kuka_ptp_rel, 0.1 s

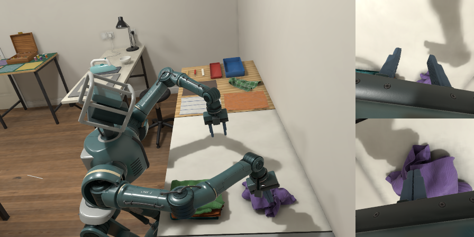R joints 93 20 -91 56 -98 77 -52, 666 -150 60, 31 1 -95, -95 0 -31, 0. L joints 132 33 -122 92 121 -80 -41, 490 173 171, 8 -1 -100, 100 1 8, 51. Torso joints 253. Base. Camera 476 -946 950, -13 85 -51, 99 7 -14

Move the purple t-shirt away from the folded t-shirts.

R: PTP_REL {A1 0.59, A2 0.19, A3 0.21, A4 0.43, A5 0.23, A6 0.65, A7 0.14}
R: GRIP(14.3)
